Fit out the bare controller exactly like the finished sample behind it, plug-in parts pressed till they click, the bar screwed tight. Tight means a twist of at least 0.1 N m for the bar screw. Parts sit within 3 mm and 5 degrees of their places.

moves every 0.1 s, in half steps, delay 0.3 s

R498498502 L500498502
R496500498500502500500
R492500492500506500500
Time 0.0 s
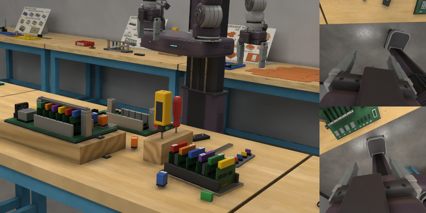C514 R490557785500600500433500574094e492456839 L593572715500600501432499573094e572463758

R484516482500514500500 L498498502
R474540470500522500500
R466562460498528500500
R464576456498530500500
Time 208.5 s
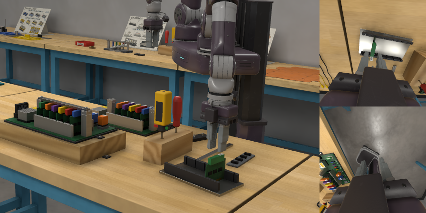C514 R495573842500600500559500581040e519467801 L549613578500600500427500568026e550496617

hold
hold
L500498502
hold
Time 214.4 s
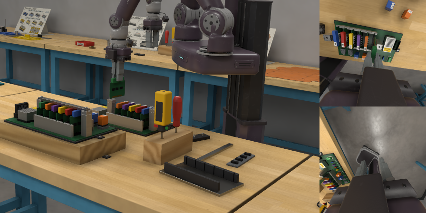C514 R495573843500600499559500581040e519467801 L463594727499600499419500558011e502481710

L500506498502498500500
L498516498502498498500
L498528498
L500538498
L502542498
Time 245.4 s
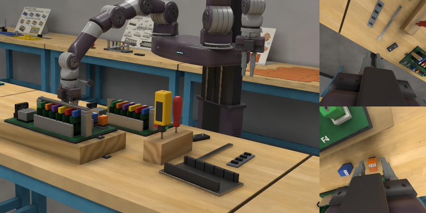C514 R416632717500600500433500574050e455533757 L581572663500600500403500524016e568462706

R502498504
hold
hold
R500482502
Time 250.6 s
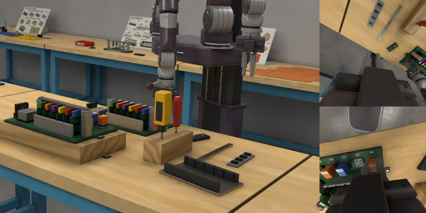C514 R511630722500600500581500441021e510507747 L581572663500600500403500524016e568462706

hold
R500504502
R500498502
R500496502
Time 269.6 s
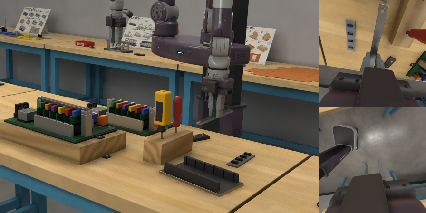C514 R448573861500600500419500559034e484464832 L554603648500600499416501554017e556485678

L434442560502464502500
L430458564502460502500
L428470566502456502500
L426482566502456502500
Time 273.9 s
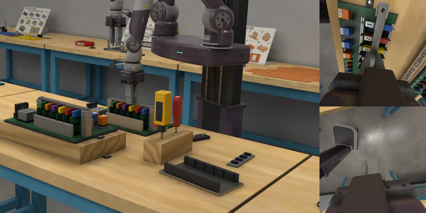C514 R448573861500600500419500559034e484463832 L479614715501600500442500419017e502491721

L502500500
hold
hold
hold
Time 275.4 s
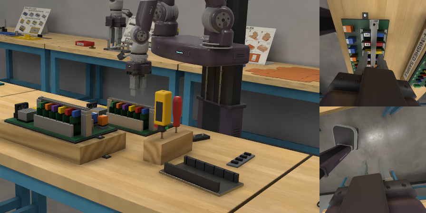C514 R448573861500600500419500559034e484463832 L487604711500600500426500433030e510482719

L576510456500556498500
L576514456500556498500
L576520456498554500500
L574524458500554500500
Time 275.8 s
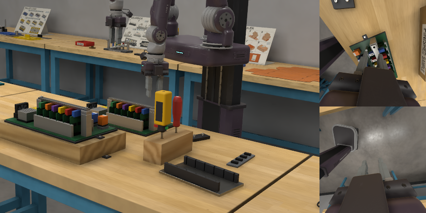C514 R448573861500600500419500559034e484464832 L503604702500600500405500468030e518479711

L572528458500554498500
L570532456498554498500
L570536458498552498500
L564538462498546498500
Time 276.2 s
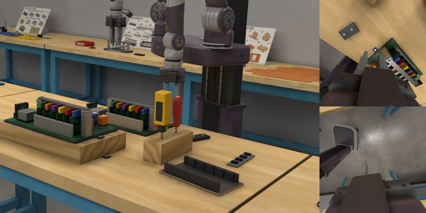C514 R448573861500600500419500559034e484464832 L519608693499600500400499509030e524481698

L554540466498540498500
L540532474498530498500
L524522484498518498500
L512510492498508498500
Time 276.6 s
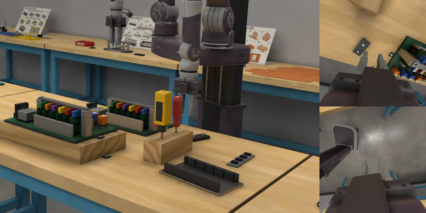C514 R448573861500600500419500559034e484464832 L532615686499600500409499541030e537490692

hold
hold
hold
L504506500500500500496
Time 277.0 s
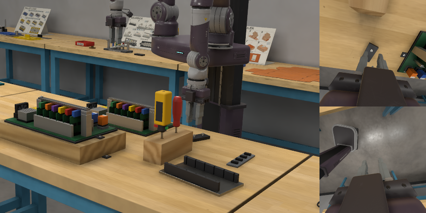C514 R448573861500600500419500559034e484464832 L539622681500600500419500558030e542495689

L506516500
L506528502
L506536502
L506540500
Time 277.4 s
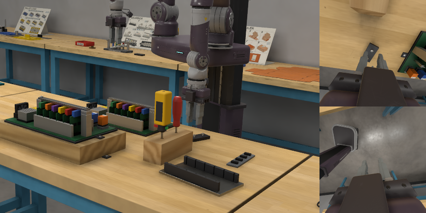C514 R448573861500600500419500559034e484463832 L539622681500600500419500558030e542495690

L504540500
L502532500500500500500
L500518500
L500508500
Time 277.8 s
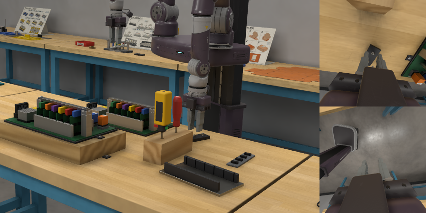C514 R448573861500600500419500559034e484463832 L540630681500600500419500558026e543503690

hold
hold
hold
L500498500
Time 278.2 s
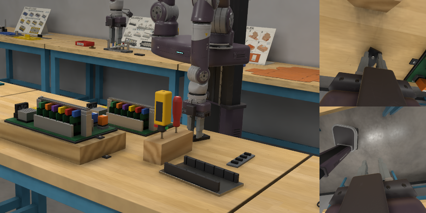C514 R448573861500600500419500559034e484463832 L541635682500600500419500558026e543508690

L498498502
hold
hold
hold
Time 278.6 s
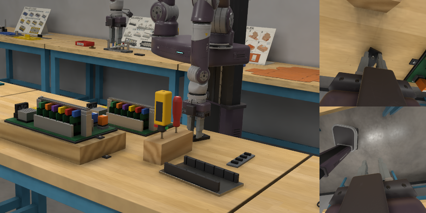C514 R448573861500600500419500559034e484463832 L540635681500600500419500558026e543508690

L502498500500500500474
hold
hold
hold
hold
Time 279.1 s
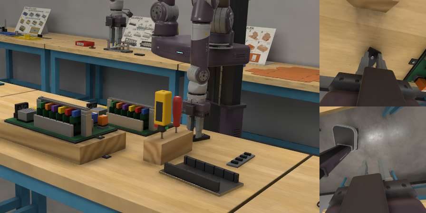C514 R448573861500600500419500559034e484463832 L540635682500600500419500558011e543508690

hold
L500484500
L496466502
L478446512
L456432522
L430428534
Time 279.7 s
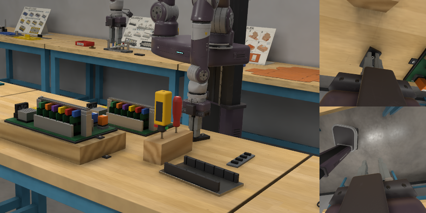C514 R448573861500600500419500559034e484464832 L540633682500600500419500558009e543507690

L414432542
L406440546
L404446548
L408458546
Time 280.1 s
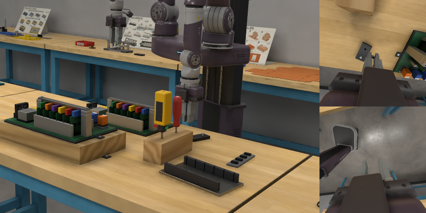C514 R448573861500600500419500559034e484463832 L531619686501600499419501558009e536493696

L418472542
L442494532
L466510520
L488510510
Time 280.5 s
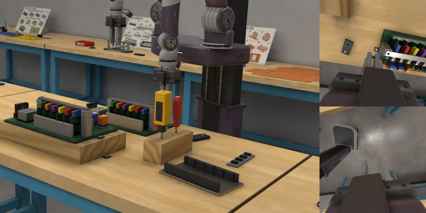C514 R448573861500600500419500559034e484463832 L510607695501600499419501558009e518481703

hold
hold
hold
L502508500
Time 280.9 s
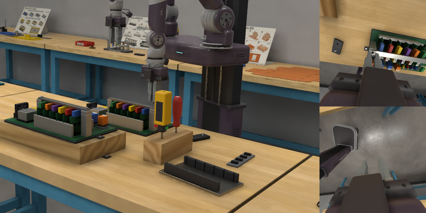C514 R448573861500600500419500559034e484463832 L501607699501600500419501558009e509480705

L502516500
L502516500
L502510500500500500500
L502508500
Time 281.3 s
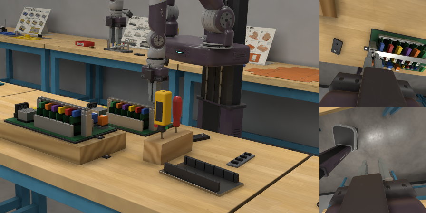C514 R448573861500600500419500559034e484463832 L501608699500600500419500558009e509481705

L502508500
L502508498
L502506498
L500504500
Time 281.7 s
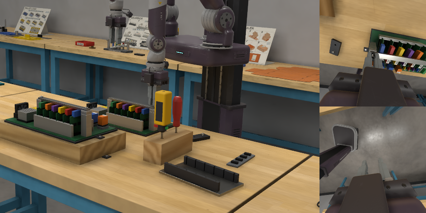C514 R448573861500600500419500559034e484463832 L501611700500600500419500558009e509484705

hold
hold
hold
L500500500500500500511
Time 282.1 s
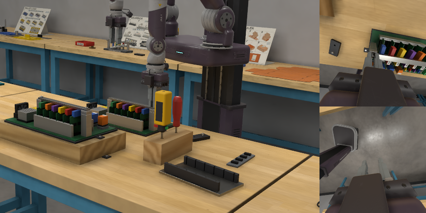C514 R448573861500600500419500559034e484463832 L501612699501600500419501558009e509486705

hold
hold
L502500500
hold
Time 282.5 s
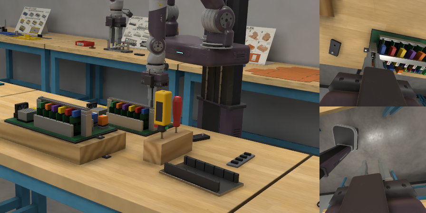C514 R448573861500600500419500559034e484464832 L501612699501600500419501558020e509486705

hold
L504484500
L512470498
L542472488
L576482480
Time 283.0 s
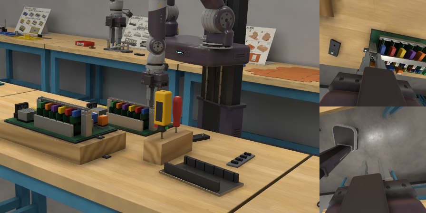C514 R448573861500600500419500559034e484463832 L501613699501600500419501558020e509486705

L602500474
L614520467500500500500
L616534467
L612540469
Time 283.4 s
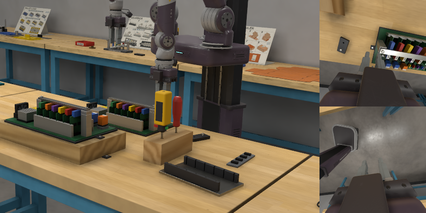C514 R448573861500600500419500559034e484464832 L512607697500600500419500558020e517481703

L602542472
L588542476
L564532482
L540520488
